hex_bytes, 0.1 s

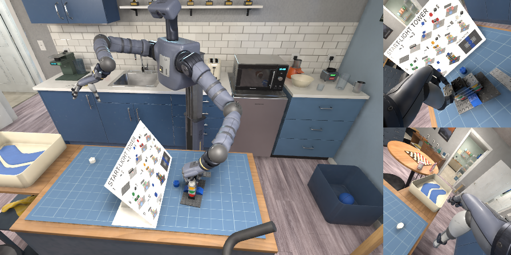R -550 446 906, -21 98 -3, -97 -22 -11, 96, tips 15 -12 123, 21 106 124, 4 106 125, -13 107 122, -28 104 102. L -4 688 566, 0 100 -1, 98 0 -21, 14, tips 15 -26 124, 15 -66 125, 7 -45 62, -10 -42 56, -22 -42 51. Base. Camera 819, 0 57 82, 100 1 0

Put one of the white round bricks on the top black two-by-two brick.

8008008008008008000008008008008008008008008008008008008008008008008058037DE800800800FFD7E78AE8597DD75A860800800800800800800800800800800800800
